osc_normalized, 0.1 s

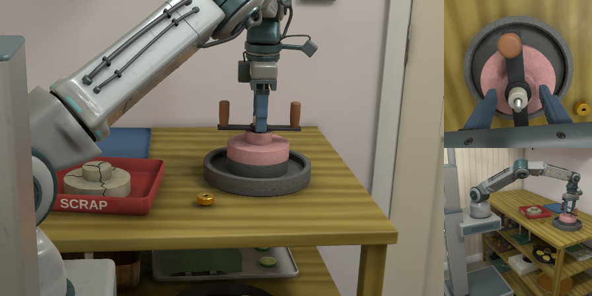R 556 -392 117, 1 0 -100, -100 7 -1, 56. Base. Camera -789 -176 519, 94 -10 -32, -10 -99 2

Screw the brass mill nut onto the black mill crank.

[-0.003, 0.005, 0.091, 0.001, 0.000, 0.007, -0.02, 0.000, 0.000, 0.000]
